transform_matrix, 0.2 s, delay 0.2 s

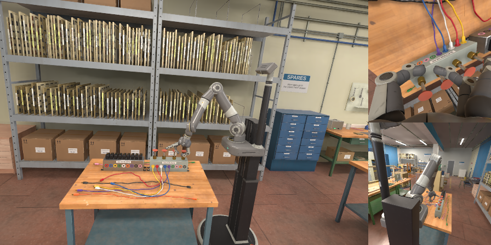R 534 -72 206, 26 -15 -95, 86 -40 30, 16, tips 0 -21 158, 30 124 157, 0 19 160, -30 119 162. Base. Camera 830 1588 925, -18 -95 -24, -98 16 8
matrix: 0.428 0.865 0.263 0.534 0.904 -0.402 -0.148 -0.072 -0.022 0.301 -0.953 0.206; gripper: 0.016; thumb: 0.000 -0.021 0.158; index: 0.030 0.124 0.157; middle: 0.000 0.019 0.160; ring: -0.030 0.119 0.162
base: 0.000 0.000 0.000

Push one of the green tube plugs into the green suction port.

matrix: 0.674 0.723 0.154 0.481 0.738 -0.650 -0.183 -0.121 -0.032 0.237 -0.971 0.223; ring: -0.030 0.121 0.160
